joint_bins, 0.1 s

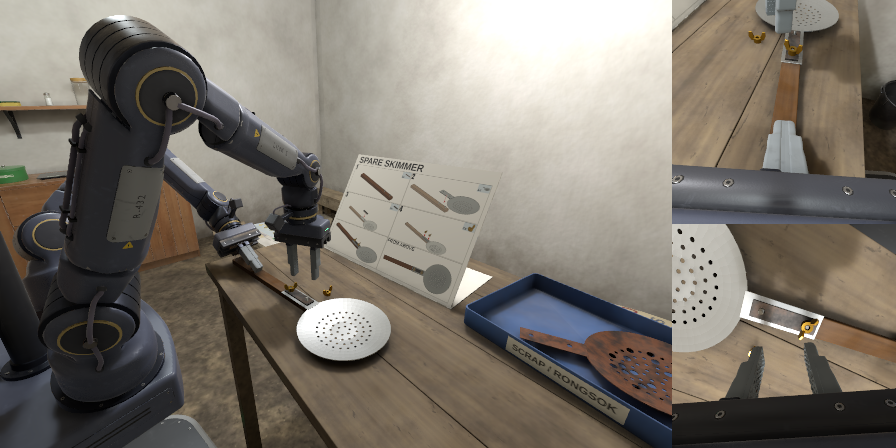R joints 21 16 23 107 -30 62 -3, 411 -266 65, 0 1 -100, -33 94 1, 40. L joints 6 46 32 113 41 20 66, 395 -103 28, -1 -84 -55, -100 2 0, 0. Torso joints 388. Base. Camera 10 -726 400, 69 63 -35, 66 -75 -3

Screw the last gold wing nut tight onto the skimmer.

133 130 131 126 127 127 95 93 128 128 128 128 128 128 128 0 128 128 128 128
